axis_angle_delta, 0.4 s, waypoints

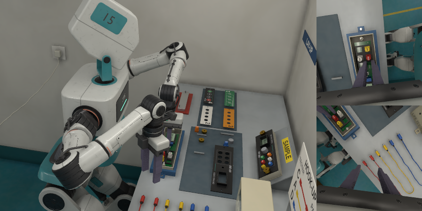R 321 -324 138, 1 0 -100, 68 -74 0, 60. L 333 -48 44, 0 0 -100, -100 1 0, 15. Base. Camera 461 -1283 955, -11 86 -50, 99 16 5

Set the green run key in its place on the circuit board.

right position: 0.0 0.0 0.0; rotation: 0.36 0.93 0.05 0.1
left position: 0.0 0.0 -0.1; gripper: 3.0
base: 0.0 0.0 0.0
